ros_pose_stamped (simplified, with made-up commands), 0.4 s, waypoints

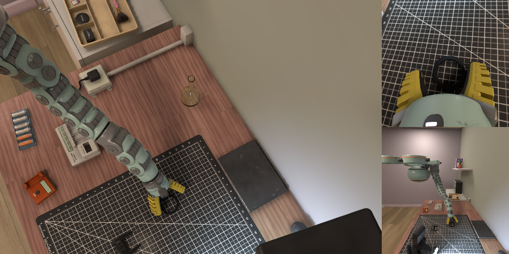R 559 -408 867, 29 -60 -74, -90 -44 0, 72. Camera 507 -674 2144, 15 36 -92, 95 -32 3
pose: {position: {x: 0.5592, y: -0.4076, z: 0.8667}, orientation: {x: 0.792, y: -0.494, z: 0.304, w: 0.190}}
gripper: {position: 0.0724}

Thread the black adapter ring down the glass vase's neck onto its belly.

pose: {position: {x: 0.5561, y: -0.4131, z: 0.8663}, orientation: {x: 0.791, y: -0.497, z: 0.302, w: 0.192}}
gripper: {position: 0.0710}
